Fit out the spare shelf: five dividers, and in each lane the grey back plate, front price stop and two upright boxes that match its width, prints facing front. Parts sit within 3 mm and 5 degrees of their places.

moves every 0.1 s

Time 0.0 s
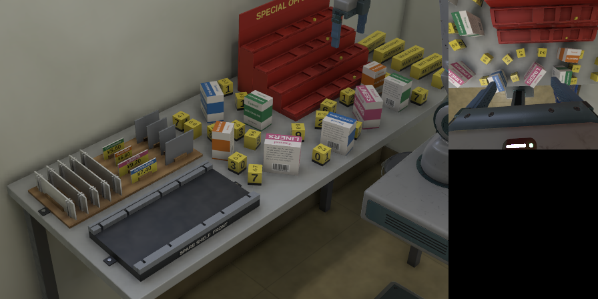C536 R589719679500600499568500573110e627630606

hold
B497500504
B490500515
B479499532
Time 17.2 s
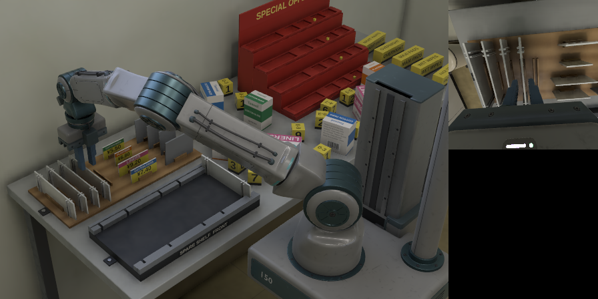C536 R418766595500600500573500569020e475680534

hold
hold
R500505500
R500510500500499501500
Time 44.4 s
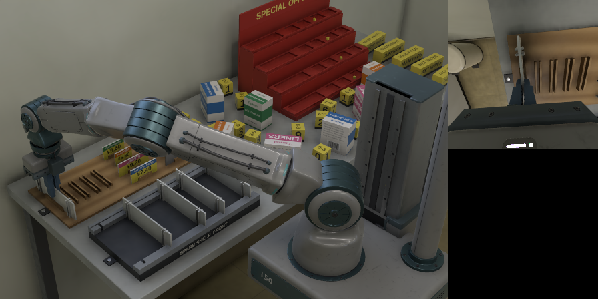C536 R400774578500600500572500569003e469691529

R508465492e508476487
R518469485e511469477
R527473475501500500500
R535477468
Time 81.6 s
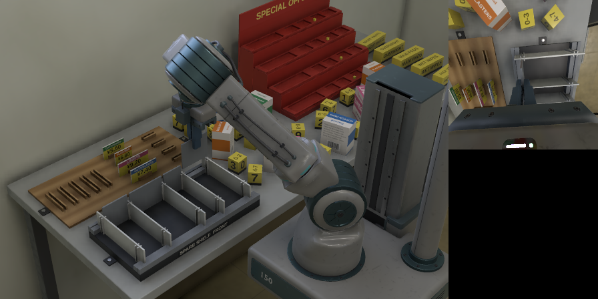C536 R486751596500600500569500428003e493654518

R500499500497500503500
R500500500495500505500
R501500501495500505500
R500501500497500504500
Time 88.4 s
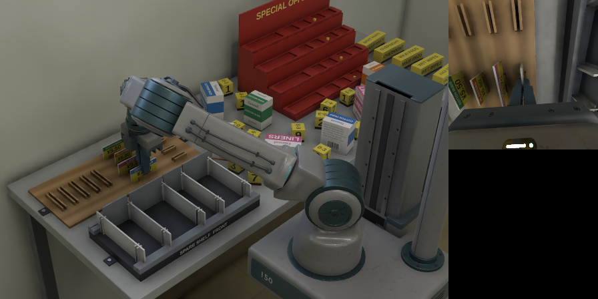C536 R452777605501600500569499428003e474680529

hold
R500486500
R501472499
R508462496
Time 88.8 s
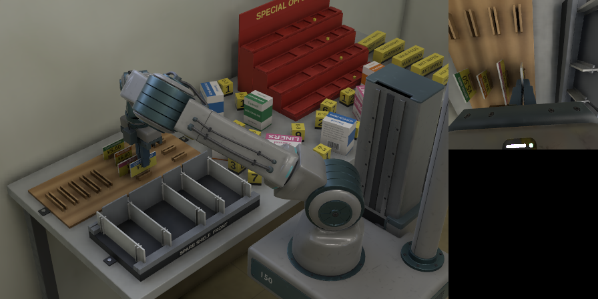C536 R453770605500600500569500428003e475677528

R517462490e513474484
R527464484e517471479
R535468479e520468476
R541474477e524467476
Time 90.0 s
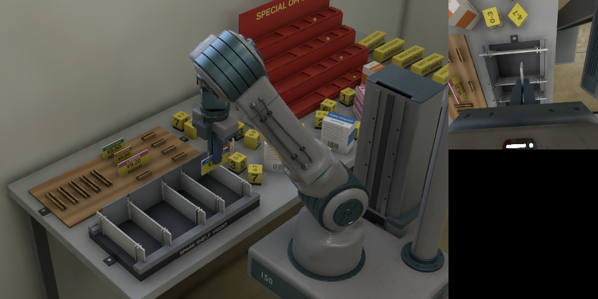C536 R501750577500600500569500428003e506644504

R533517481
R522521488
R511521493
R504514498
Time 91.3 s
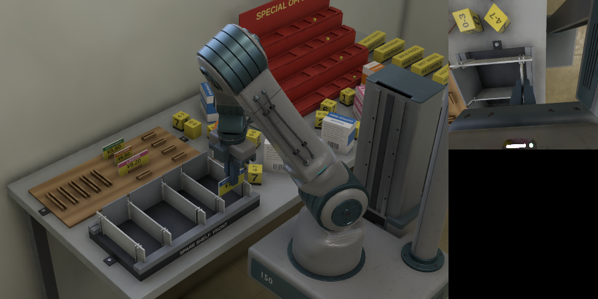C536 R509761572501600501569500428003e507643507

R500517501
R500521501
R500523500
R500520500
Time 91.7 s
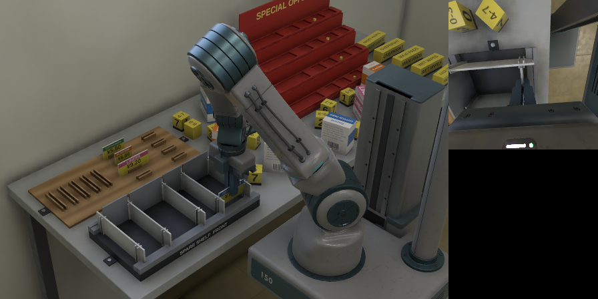C536 R509770573501600501569500428003e503645513

R500515500
R500509500
R500506500
hold
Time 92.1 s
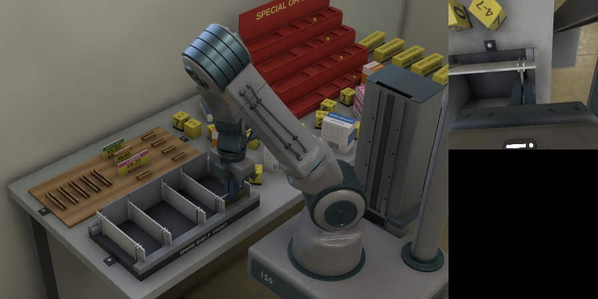C536 R509774573500600501569500428003e500647517

hold
R500501500500500500517
hold
hold
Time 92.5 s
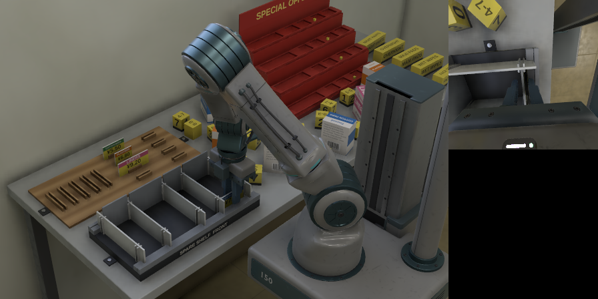C536 R509774573500600500569500427020e500647517

hold
hold
hold
R500484500
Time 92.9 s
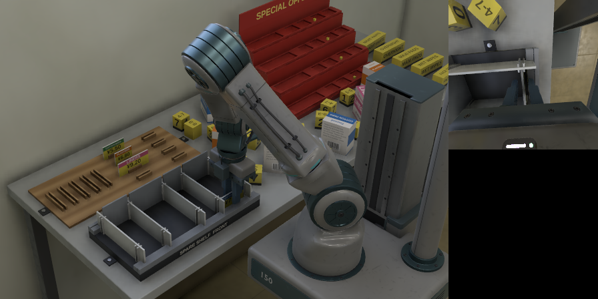C536 R509774573500600500569500428020e500647517

R499470500
R494465503
R487470508e504498481
R472476518e491507489
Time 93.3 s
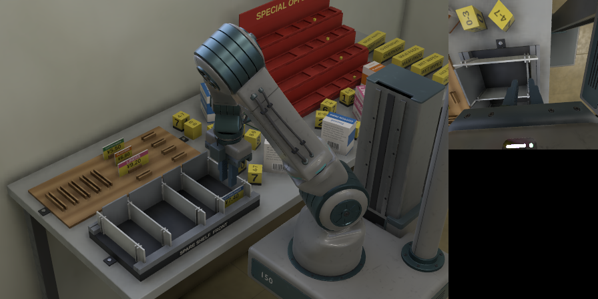C536 R505760575500600501569500428020e506643509

R460481525
R453487530
R451492531
R451497531
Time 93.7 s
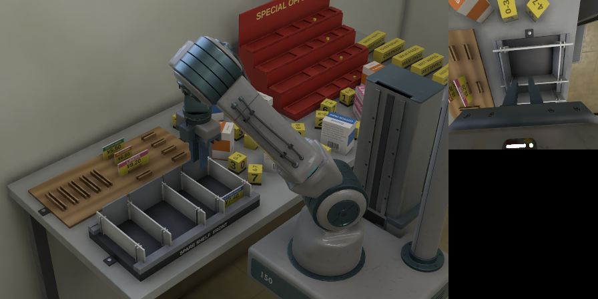C536 R487756587501600500569500428020e497650511

R450499531
R450502532
R451505531e473530524
R451508531e474533526
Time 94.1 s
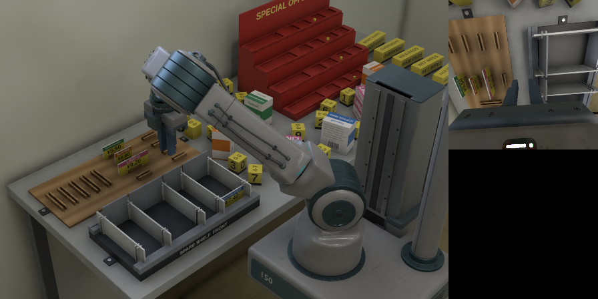C536 R467757599501600500569499427020e486661520

R451511531e477534528
R453515530500500501500e480535530
R457520527
R468523520
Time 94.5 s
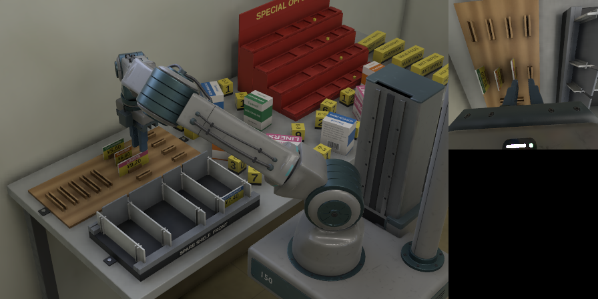C536 R448763611501600500569499428020e477675531

R480523513
R491514506
hold
R500500500
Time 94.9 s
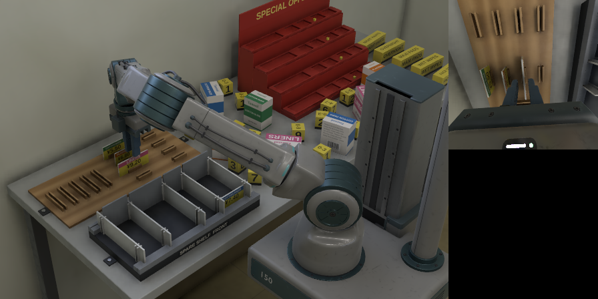C536 R445768613501600500569500428020e475681536

hold
hold
R500504500
R500510500
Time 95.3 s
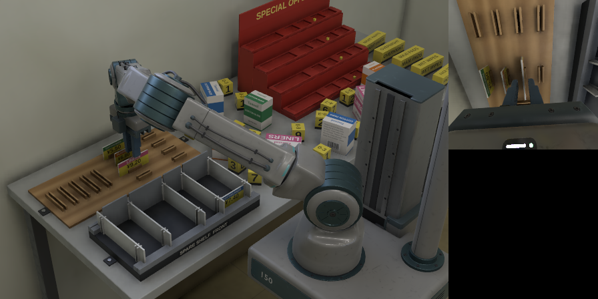C536 R445770613500600500569500428020e475681535

R500516500
R500518500
R500516499
R500512500
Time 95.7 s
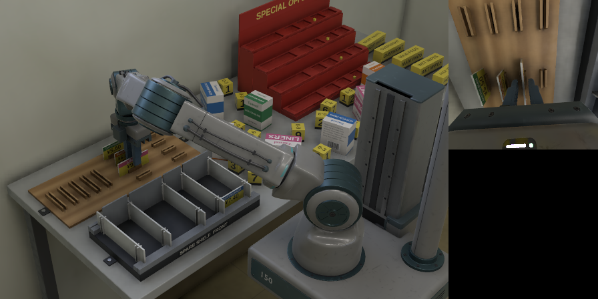C536 R445776613500600500569500428020e474684536

R500506500
hold
hold
R501500500500500500480
hold
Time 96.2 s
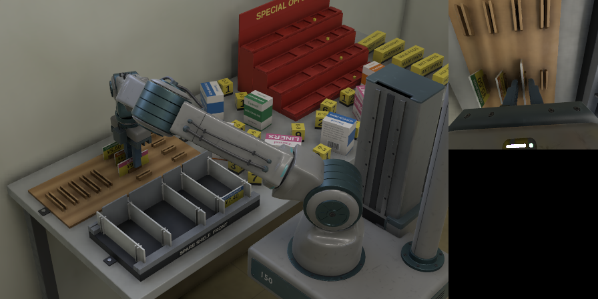C536 R445777613500600500569500428014e473685537

R500500500
hold
hold
hold
R500486500
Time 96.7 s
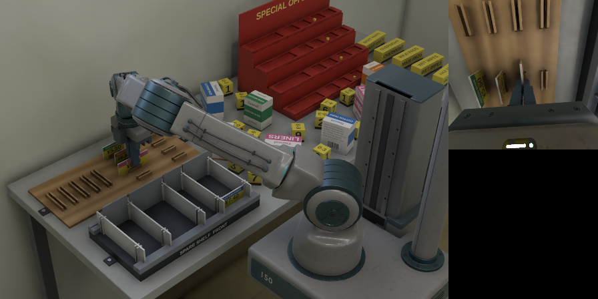C536 R445777613500600500569500428003e473685537

R501473498
R505465491e506480487
R509467482e507477479
R515469471e510472470
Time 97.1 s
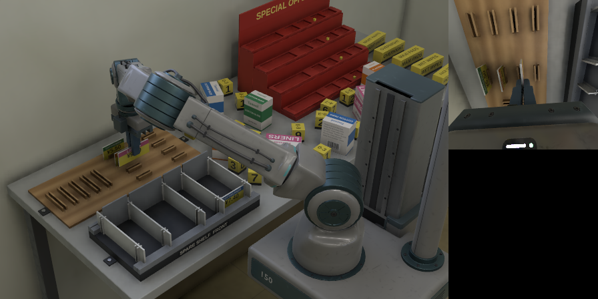C536 R447766610500600500569500428003e476678532

R520472463
R523476458
R523480456
R524484455
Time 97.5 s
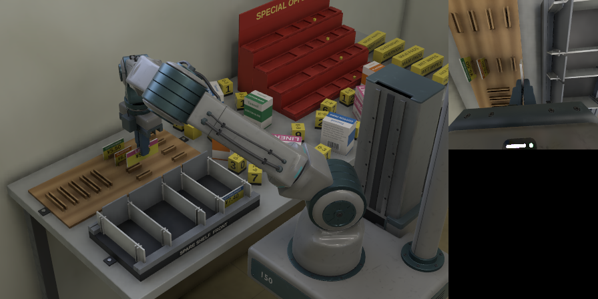C536 R455756594500600500569500428003e483664517

R524486453
R525488453e526476461
R525491454
R525494453
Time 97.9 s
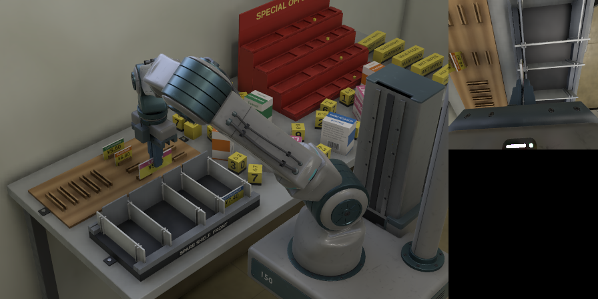C536 R465751575500600500569500428003e494654501

R525496453
R525499452
R524503454e532488468
R522510458e525494473
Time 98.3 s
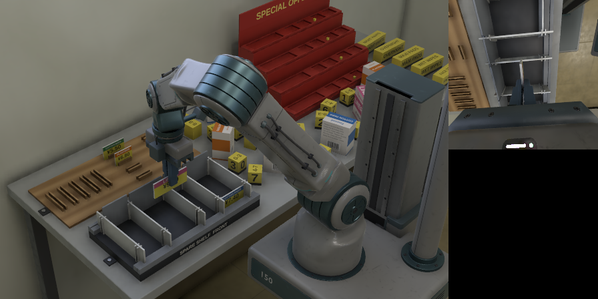C536 R475750556500600500569500428003e508647488

R518516465
R512520478
R506520489
R502514497
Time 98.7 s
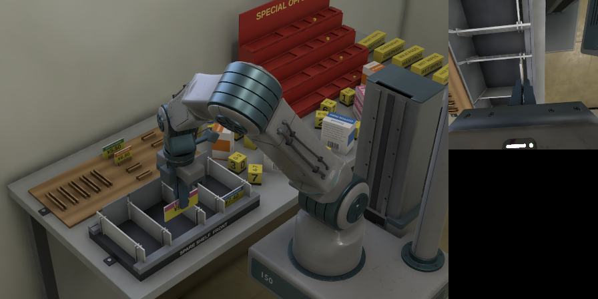C536 R481757546500600500569500428003e512646482

hold
hold
hold
hold
R499501500
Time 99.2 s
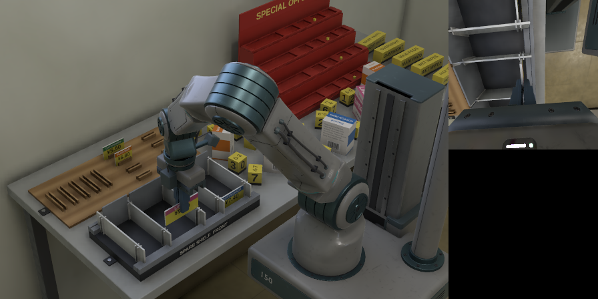C536 R481759546500600500569500428003e511647483

R499503500500499500500
R500506500
R500508501
R500513501
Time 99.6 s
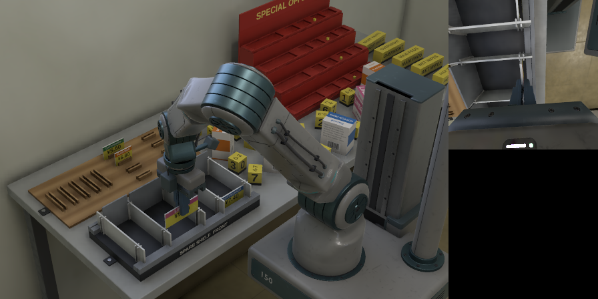C536 R481761546500600500570500428003e509647483

R500517500
R500522500
R500523501
R500520500
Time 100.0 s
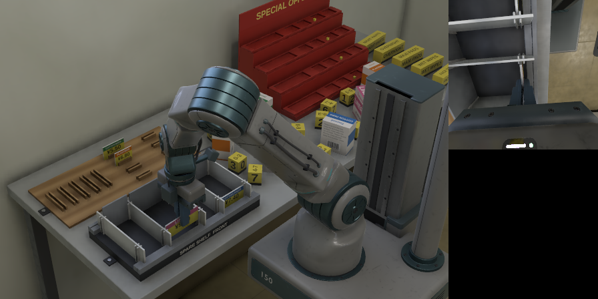C536 R481770546500600500570500428003e504650486

R500515500
R500510500
R500505501
R500502501
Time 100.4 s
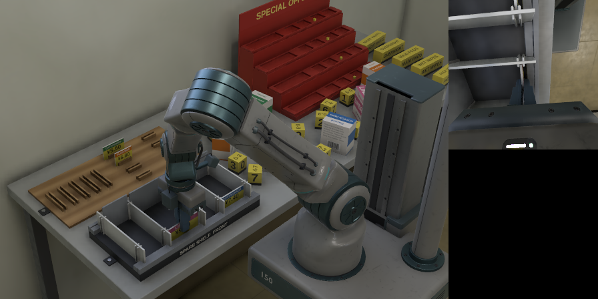C536 R481773546500600499570500428003e501652488

hold
hold
R500500500500500500500
hold
hold
hold
R500500500500500500517
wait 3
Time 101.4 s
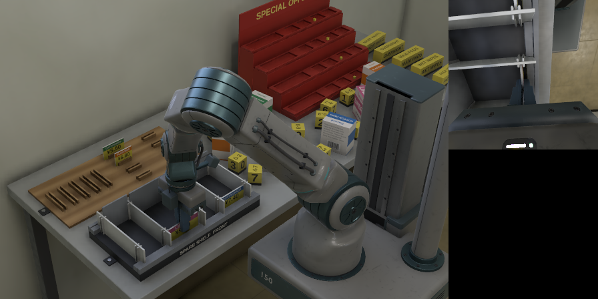C536 R481773546500600499569500428003e501652488

hold
hold
hold
hold
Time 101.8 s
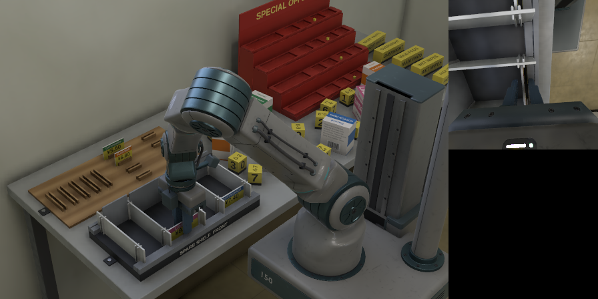C536 R481773546500600499569500428020e501652488

hold
hold
R500498500
R500486500501500499500
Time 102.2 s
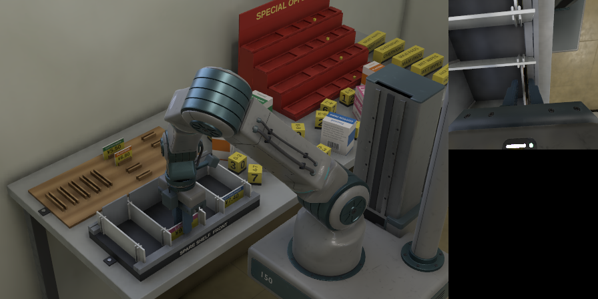C536 R481773546500600499569500428020e501652488

R500474502
R497469507
R492472515
R483477528
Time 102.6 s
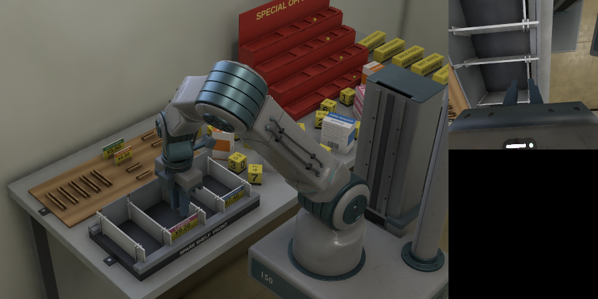C536 R479761550500600500570500428020e507648486

R477482540
R473487548
R472491550
R472495550e468520532
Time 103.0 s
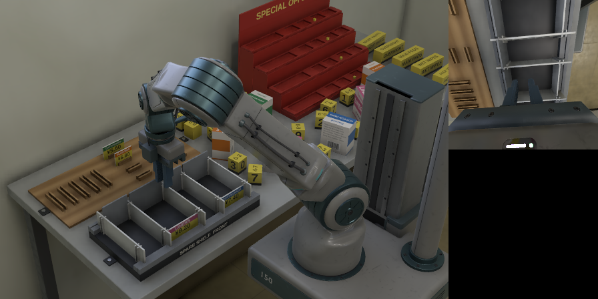C536 R468756568501600500569499428020e497652496

R471497550e469523534
R471500550e471524537
R471502550e474524539
R472504550e477526541
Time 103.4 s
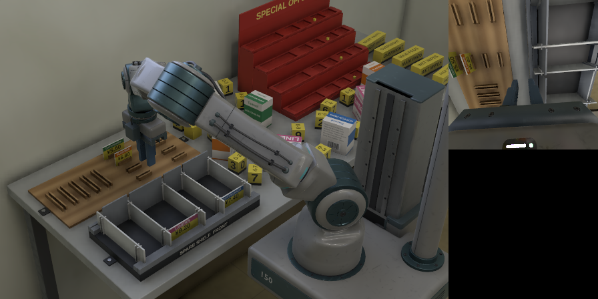C536 R456756589501600500569499428020e485662511

R471505550e480528543
R471507550e482530544
R472510549e485532545
R472515547e488535546
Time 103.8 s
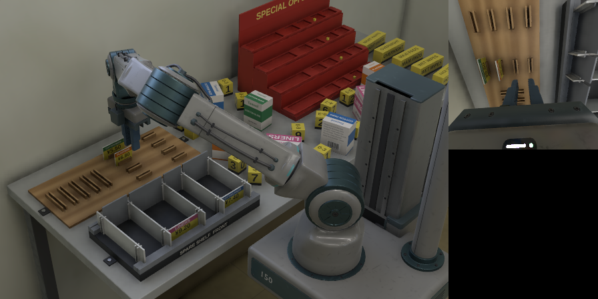C536 R444760609501600500569499428020e477674529

R475519544e491537545
R481521533
R488521520
R494514508
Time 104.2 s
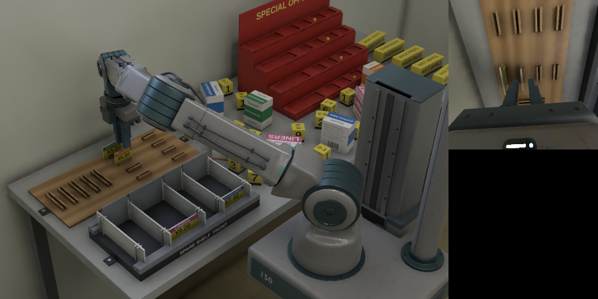C536 R438768621501600500569499428020e475687544

hold
hold
hold
hold
R499505500
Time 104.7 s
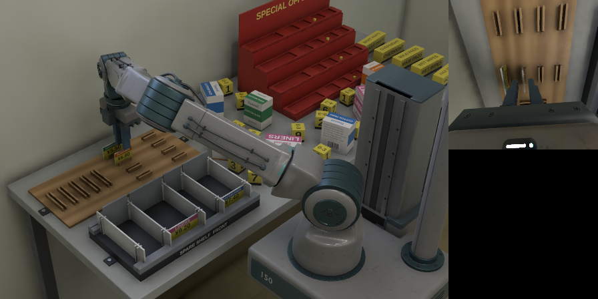C536 R437768621501600500569500428020e474688544

R499510499
R499516499
R500517500500501500500
R500515500
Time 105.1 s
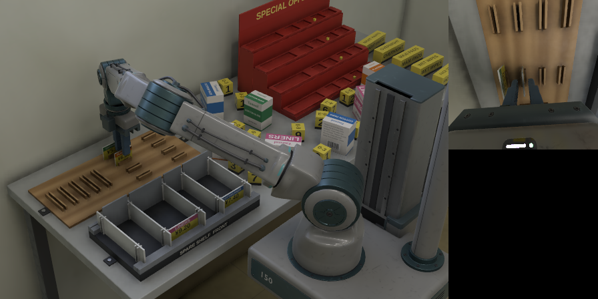C536 R437774621501600500569500428020e474690545

R501511500
R500506500
hold
R500500500
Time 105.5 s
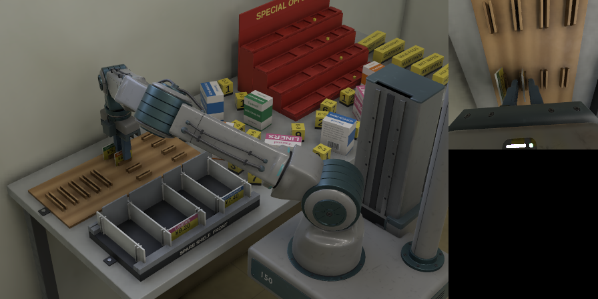C536 R437777621501600500569500427020e473692545

hold
R500500500500500500480
hold
hold
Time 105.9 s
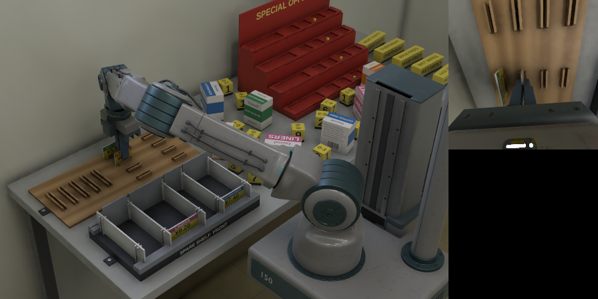C536 R437777621501600500569499427003e473692545

hold
hold
hold
R500486500
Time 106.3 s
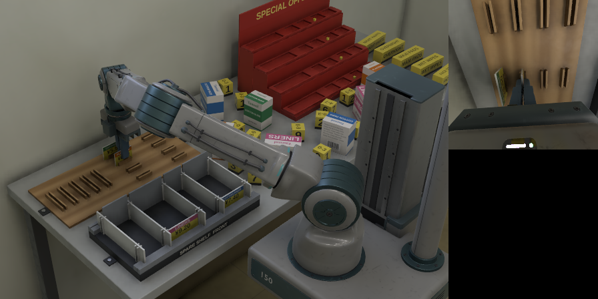C536 R437777621501600500569499427003e473692545

R502472498
R508464491
R517466482
R525470473e507466467
